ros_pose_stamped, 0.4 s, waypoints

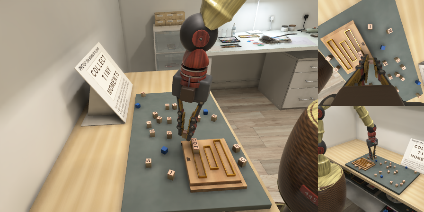R 472 -242 101, 5 -6 -100, 71 -70 8, 15. Camera 703 157 472, -30 -80 -53, -93 38 -5
pose: {position: {x: 0.4722, y: -0.2422, z: 0.1012}, orientation: {x: 0.922, y: 0.384, z: 0.011, w: 0.038}}
gripper: {position: 0.0148}

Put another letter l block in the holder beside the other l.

pose: {position: {x: 0.4656, y: -0.1743, z: 0.0990}, orientation: {x: 0.827, y: 0.555, z: 0.050, w: 0.077}}
gripper: {position: 0.0000}
